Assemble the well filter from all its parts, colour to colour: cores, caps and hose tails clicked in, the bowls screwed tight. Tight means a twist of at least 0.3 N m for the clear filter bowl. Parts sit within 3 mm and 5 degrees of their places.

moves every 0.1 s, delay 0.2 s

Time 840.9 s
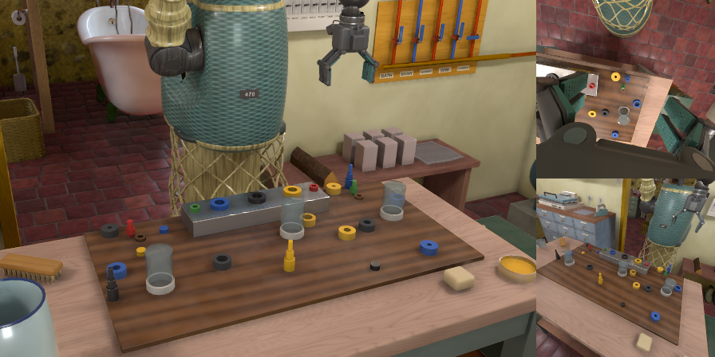C525 R557602633500600500595500532112e451489644

hold
R497503494
R493507483
R489513471500499500500
R486517461500499500485e491513477
R484519455500499500500
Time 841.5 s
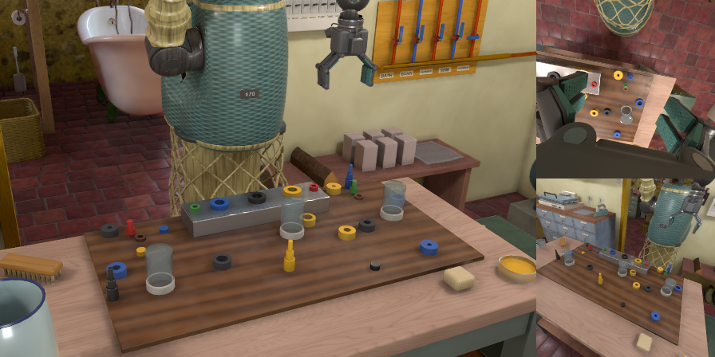C525 R554605626500600500594500533112e449491640

R483520454500499500477
R483520455500499500500
R483520454499499500476e489517475
R482520454499499500500
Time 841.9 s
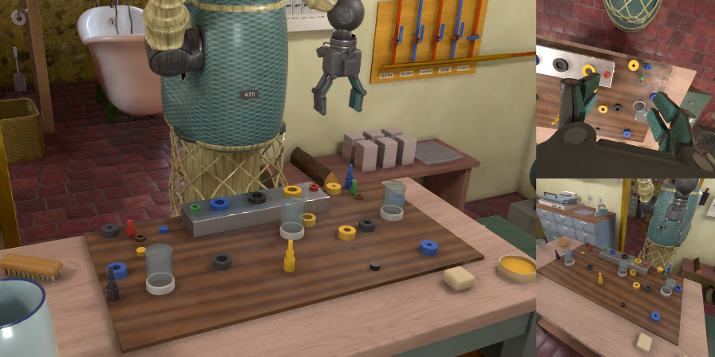C525 R548614606500600501594500534080e445498629

R482520454499499500478
R483519454499498500500
R483519455499498500489e491521477
R483519454e490522477
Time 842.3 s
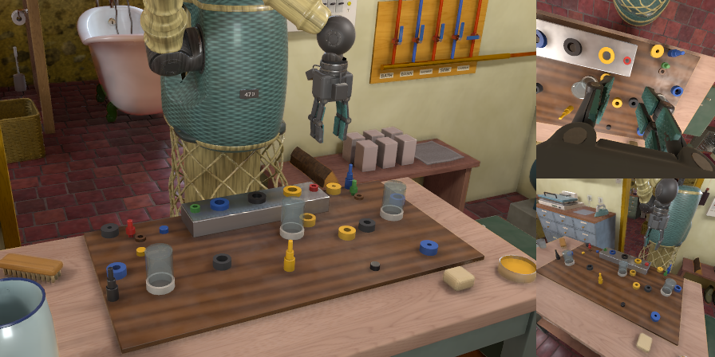C525 R540624582500600500593500537041e442506618

R483520453e493522479
R483519454500499500500e494522480
R483519455e494523480
R483520455499499500500e495523481
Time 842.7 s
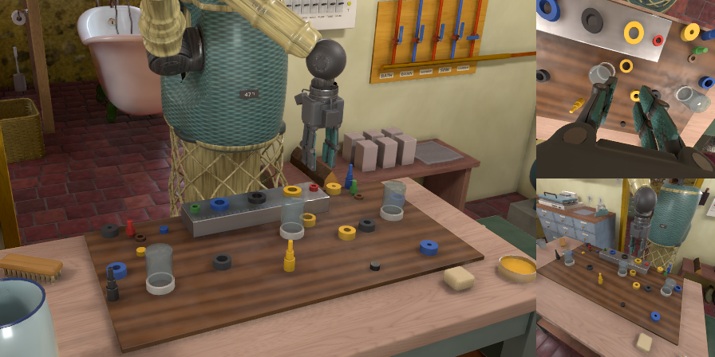C525 R533633561500600501592500538038e438517607

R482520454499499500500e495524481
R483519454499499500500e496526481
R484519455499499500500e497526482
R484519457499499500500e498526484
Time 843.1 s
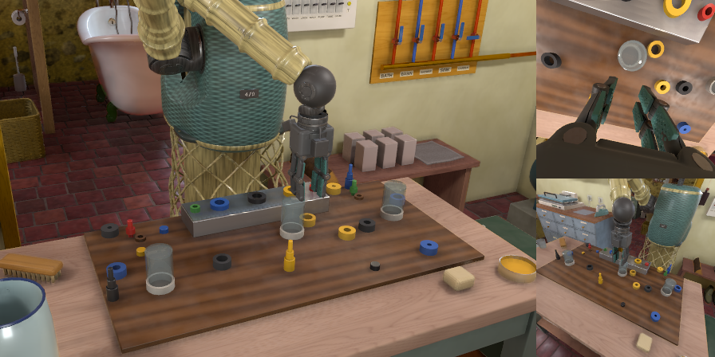C525 R527640543500600501592500539038e436528598

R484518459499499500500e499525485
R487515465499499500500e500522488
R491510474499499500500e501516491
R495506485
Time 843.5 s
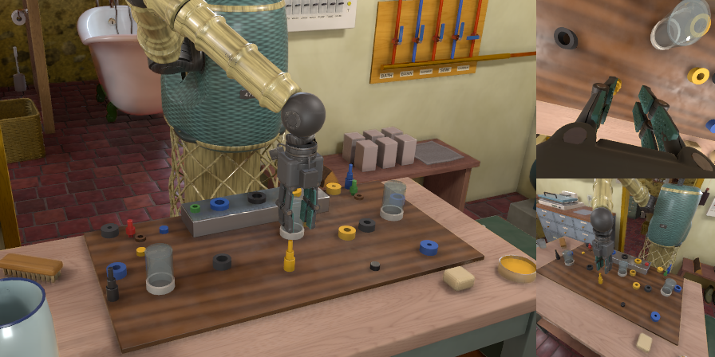C525 R521648524500600501591500541038e436540591

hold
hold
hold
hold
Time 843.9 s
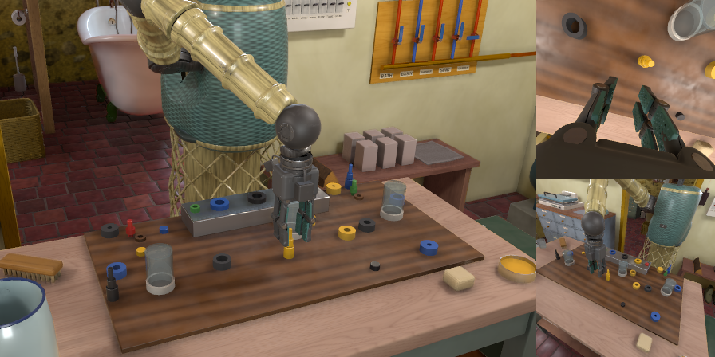C525 R520650520500600500591500541038e436542590

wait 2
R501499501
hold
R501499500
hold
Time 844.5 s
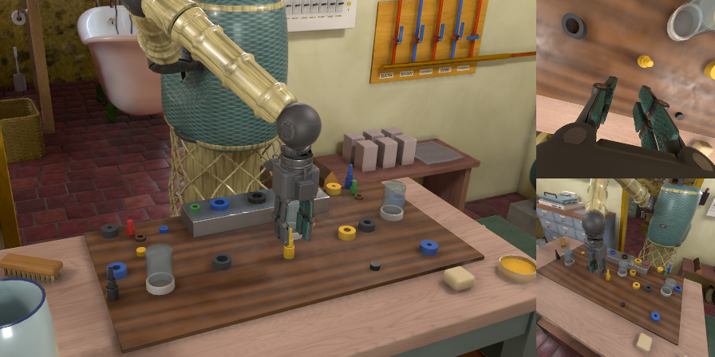C525 R520650520500600500591500541038e436542590

hold
R501500508
R502500516
R502499522
R502499524
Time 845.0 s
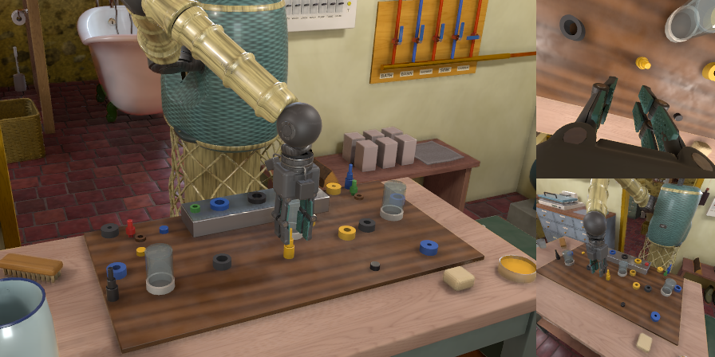C525 R521650525500600500591500541038e436540591

R502500521e495492505
R502500515
R501500508
hold
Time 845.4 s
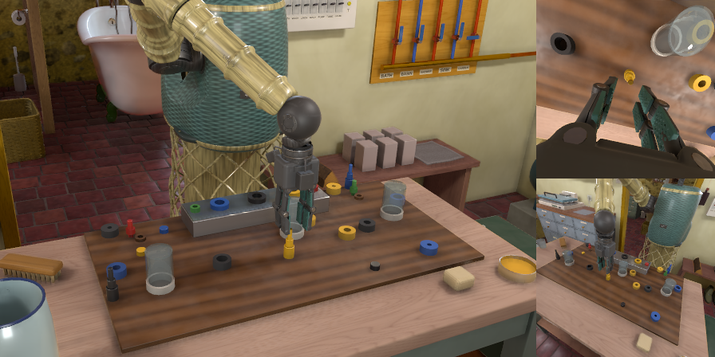C525 R521650533500600500591500541038e434536594

hold
hold
R500511500
R500523500
R501531500
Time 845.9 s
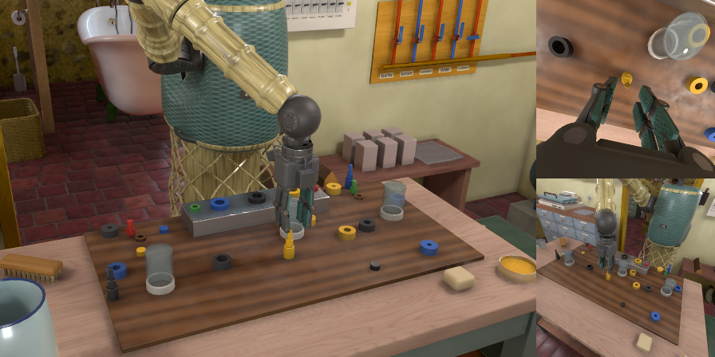C525 R521652533500600500591500541038e434536593

R500532500e505516491
R500526500e503514492
R500518500e503510495
R500509500
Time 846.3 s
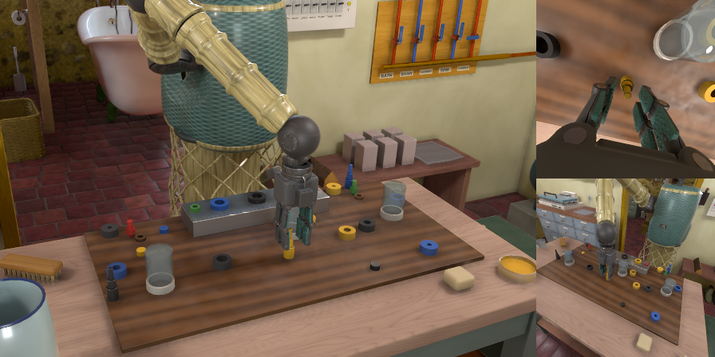C525 R521665533500600500591500541038e437543590

hold
hold
R500499501500500500472
hold
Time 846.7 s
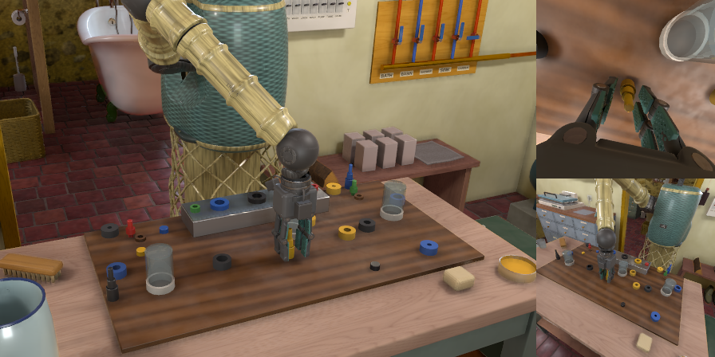C525 R521667533500600500591500541038e437544589

hold
hold
hold
hold
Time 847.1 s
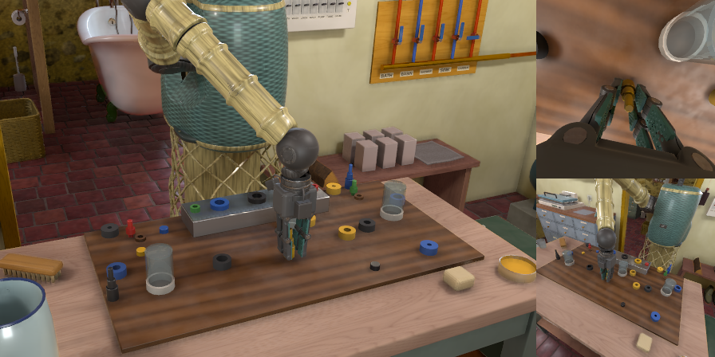C525 R521667533500600500591500541022e437544590

R500487501
R500473502
R501460506e491479511
R502453512e489474514
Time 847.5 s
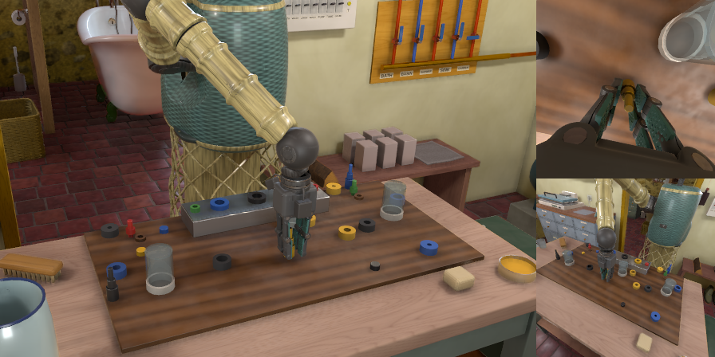C525 R521663533500600500591500541022e436540591

R502454522e489470518
R503460532e490470520
R505471542e492471520
R506483548e495474519
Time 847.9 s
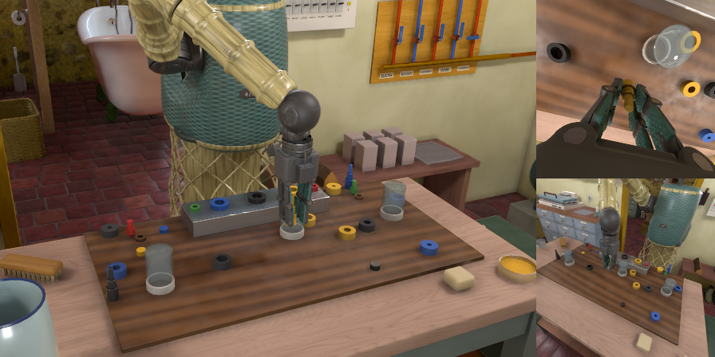C525 R521644541500600500591500541022e431527599

R505496552e499478518
R505505553e502482516
R505510553e505484513
R506512552e508486512
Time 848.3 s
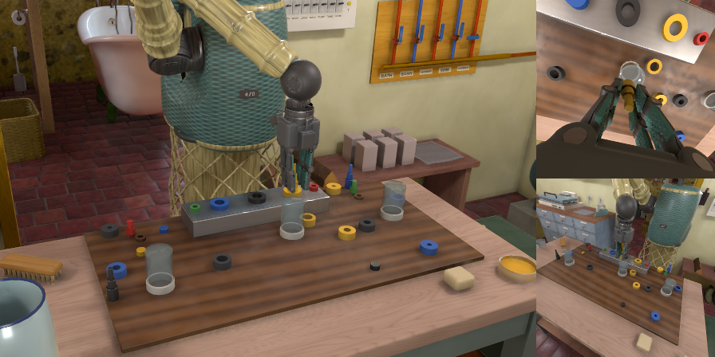C525 R523639565500600499591500541022e430517607

R505515548e511489510
R504519542e513492507
R503520528e513498502
R502519513
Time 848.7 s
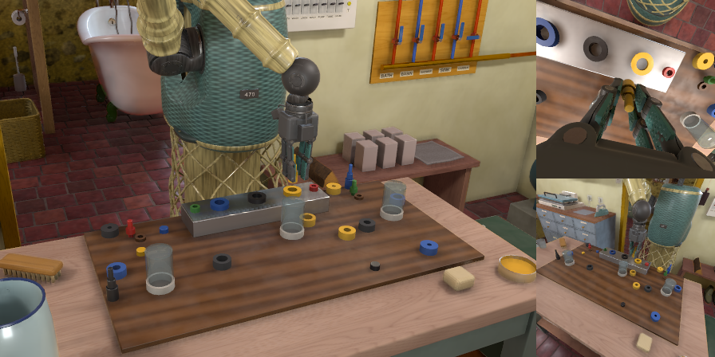C525 R524646586500600500591500541022e435511612

R501512505
hold
hold
hold
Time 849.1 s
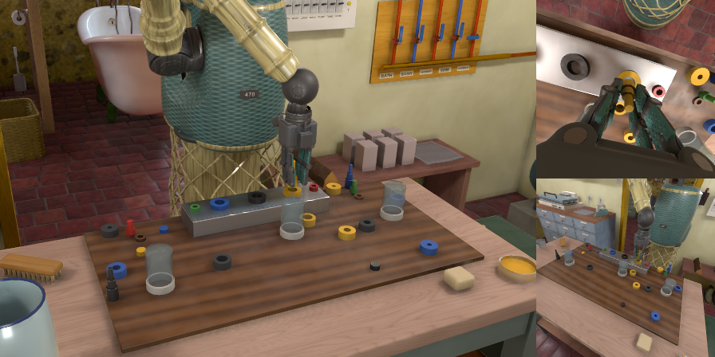C525 R524651590500600500591500541022e438512612

hold
R500500499
hold
hold
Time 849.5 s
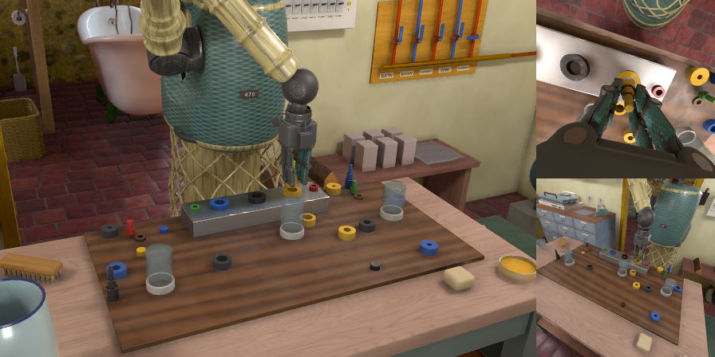C525 R524651590500600500591500541022e438512612

R500500500
R500502501
R501503501
R501504501
R500505501
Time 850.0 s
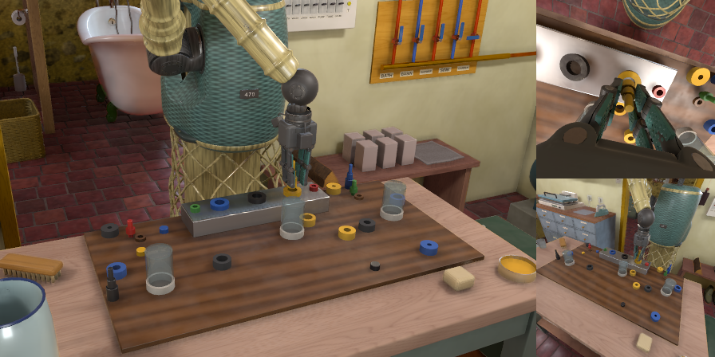C525 R524652590500600500591500541022e438512612

R500505501
R500505500
R500506500
R500506500
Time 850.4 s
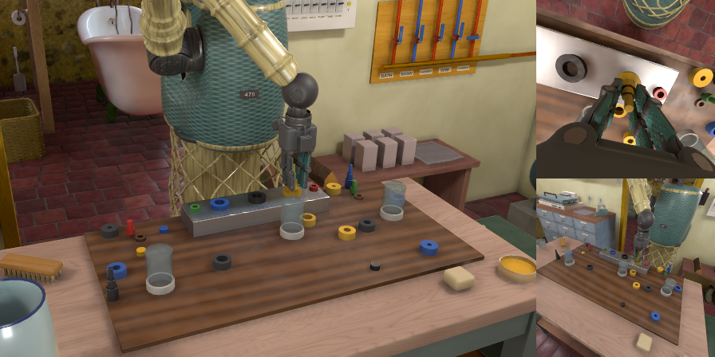C525 R524654590500600500591500541022e440513611

R500505500
R500503500
hold
hold
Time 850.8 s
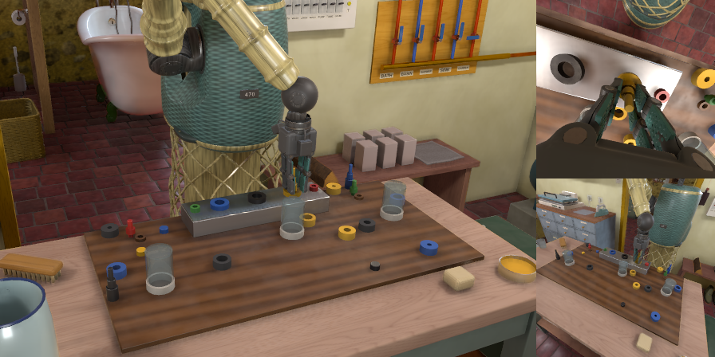C525 R524656590500600500591500541022e441514610

R500503500
R500505500
R500507500
R500509500
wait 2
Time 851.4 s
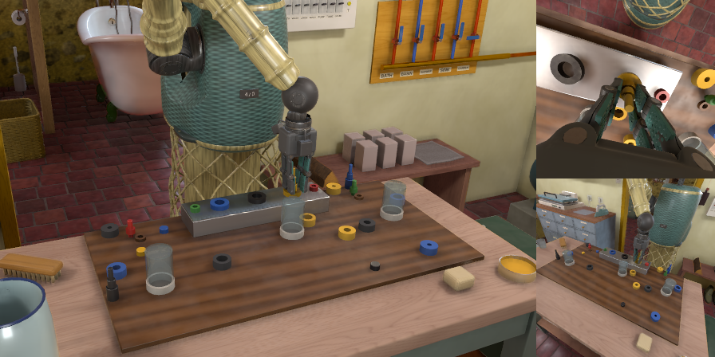C525 R524656590500600500591500541022e441514610

R499509500
hold
R499508500
R499505500
R499503500e499501498
R499501500e498501498
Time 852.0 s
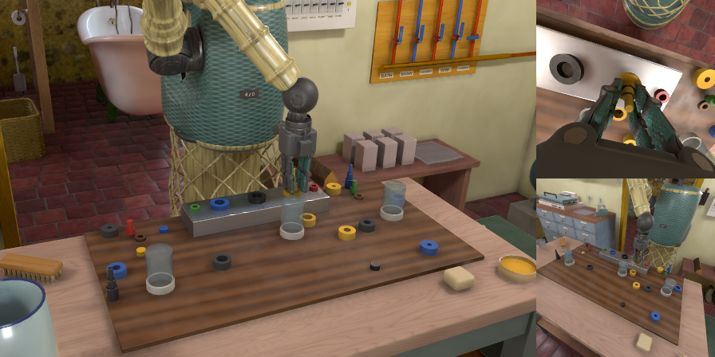C525 R524656590500600500591500541022e441514610

R499500500
hold
hold
R500500500500499500513
hold
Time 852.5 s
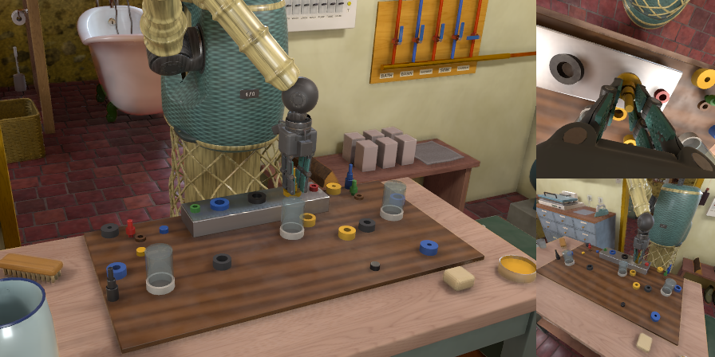C525 R524656590500600500591500541022e441514610

hold
hold
R500499500
hold
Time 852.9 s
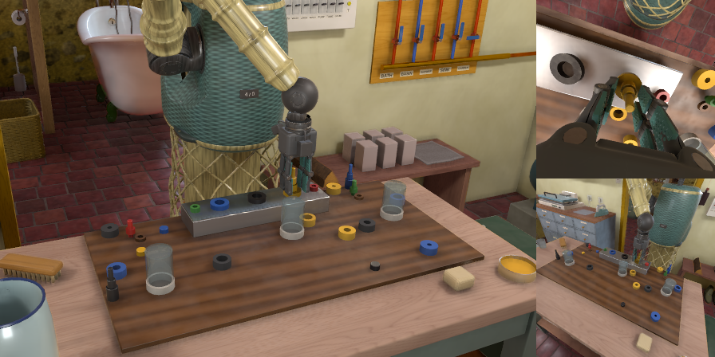C525 R524656590500600500591500542035e441514610

hold
hold
R500488500499500499500
R500474500
R499461501e480486513
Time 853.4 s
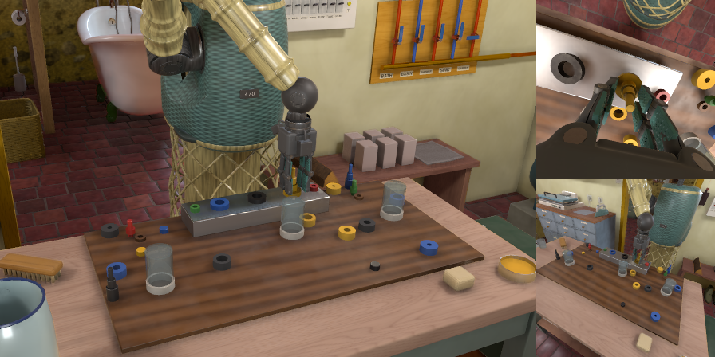C525 R524654590500600500591500542035e440513611

R499453499e475486515
R496450495e474486515
R492453491e473488513
R485467485e474495507
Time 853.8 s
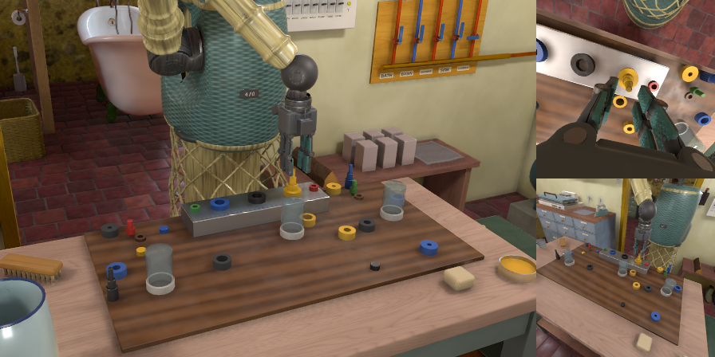C525 R523637590501600499591500542035e429506617

R477482478e474502501
R470493469e472508496
R465500464e472511493
R463502463e472513493
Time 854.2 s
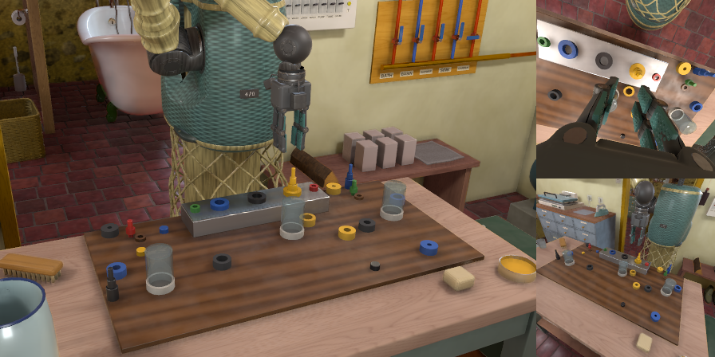C525 R516624581501600499591499542035e416506618

R463502463e473513494
R463502463e475513494
R463502463e476513494
R463502463e478514495
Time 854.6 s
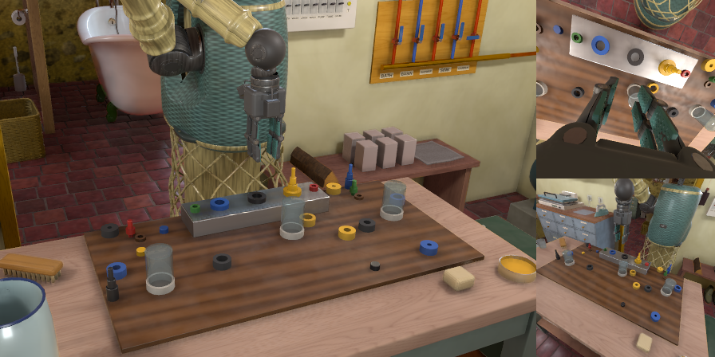C525 R498625562501600500591499542035e404512614

R463502463499501501503e480514495
R463501463
R463501463500500500500
R463501463e483516494
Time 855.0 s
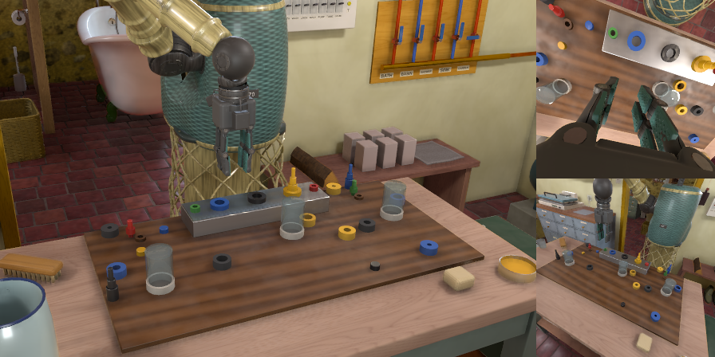C525 R484626546501600500591499541038e394519611

R463501463e485516493
R463502463e487515493
R464502463e490515493
R464501463e491516493
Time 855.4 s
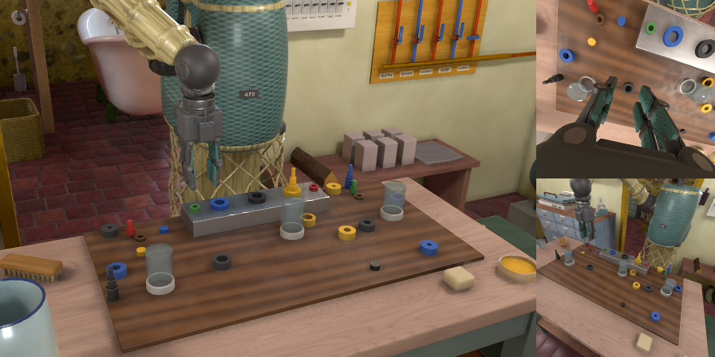C525 R468626529501600500591499542038e387526608

R463501463e493516492
R463500463e495516491
R464501463e496517491
R466502465e498517490
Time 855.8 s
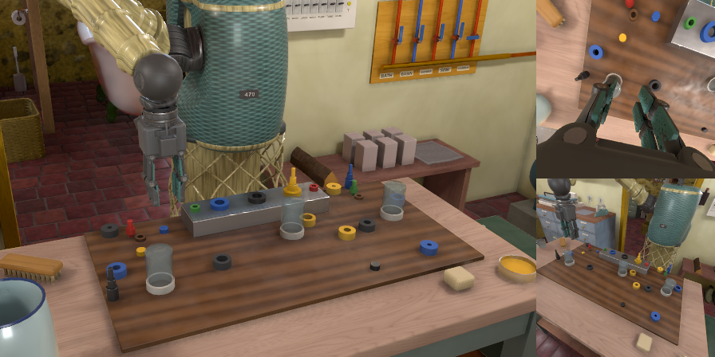C525 R452627511501600500591499542038e384534604

R468504468e500518489
R474515474
R482527481
R490537488
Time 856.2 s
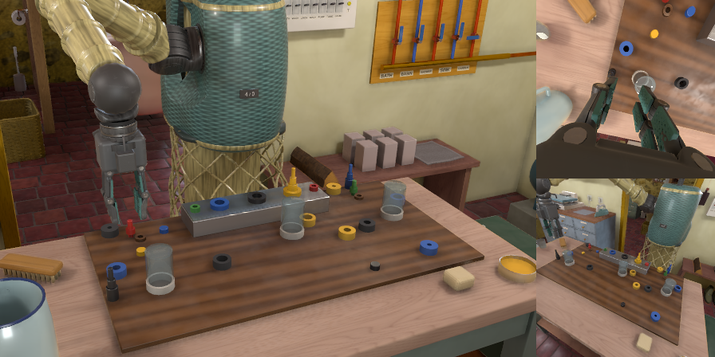C525 R437629495501600500591499542038e384542599

R495542494
R498535498e499516492
R500524500e498512495
R501512501
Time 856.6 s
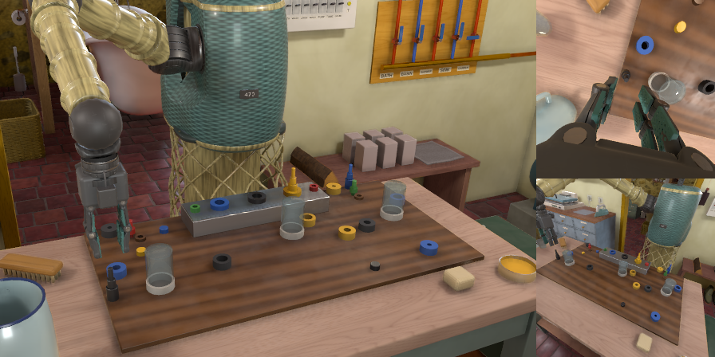C525 R433647490501600500591499542038e385551594

R501503501
hold
hold
hold
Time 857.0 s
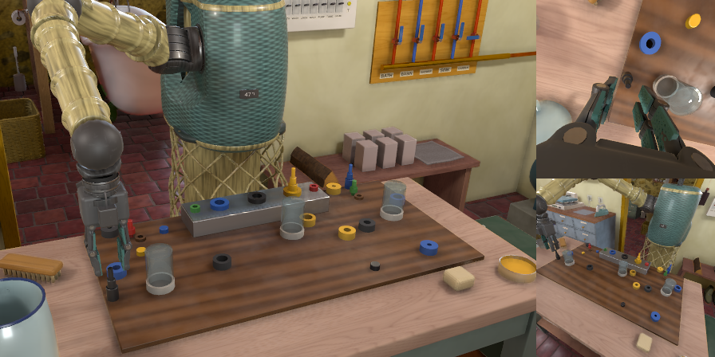C525 R433650490501600500591499542038e385552594

hold
hold
R501499501
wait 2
R500510501
R500522501
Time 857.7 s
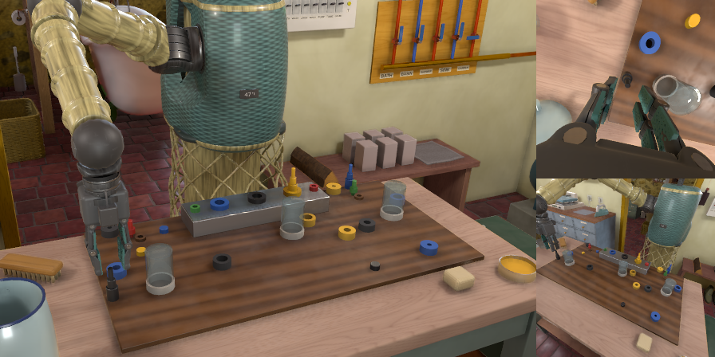C525 R433650490501600500591499542038e385552594

R501530501
R501530500
R500525501e500513495
R500516501e498510497
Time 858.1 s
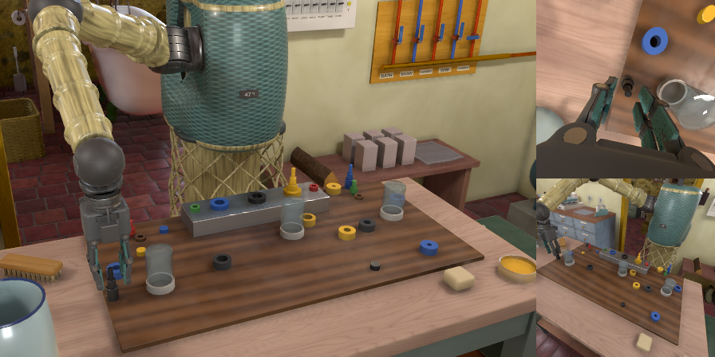C525 R433663490501600500591499542038e386557591

R501508501
hold
hold
R500499501500500501472
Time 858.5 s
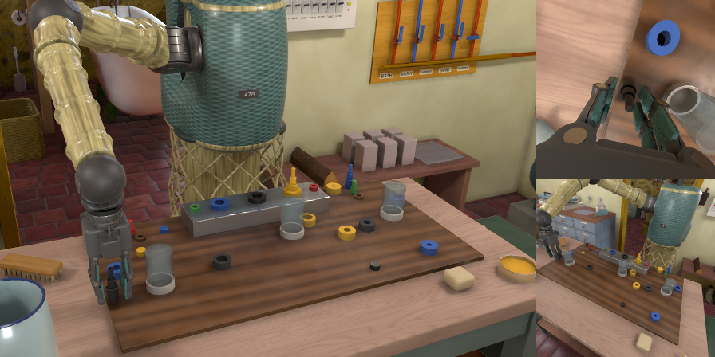C525 R433667491501600500591499542038e386559590

hold
hold
R501499500
hold
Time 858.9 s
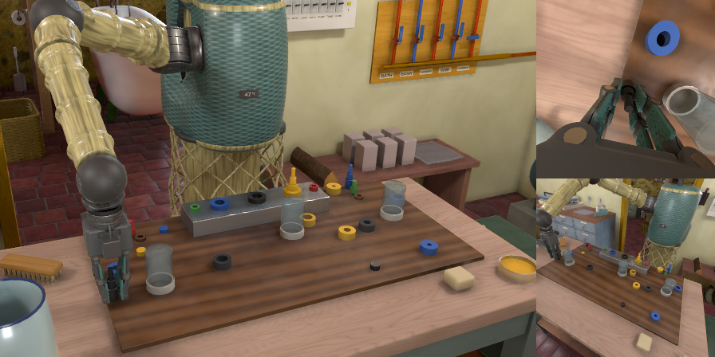C525 R433667491500600500591500542022e387559590

hold
R501488501
R502475502
R505461506
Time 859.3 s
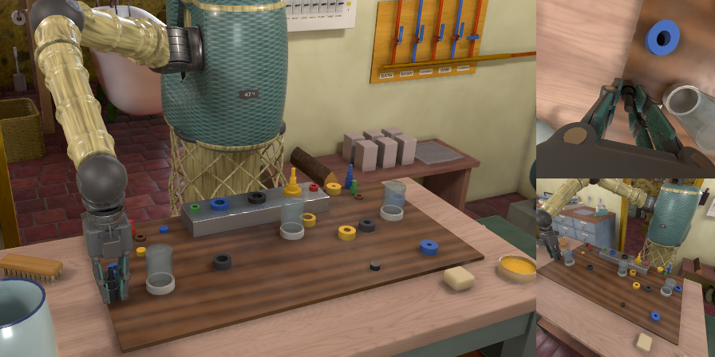C525 R433665491500600500591500542022e386558591

R510455511500500500500e494477513
R515455518
R520460524
R526467530
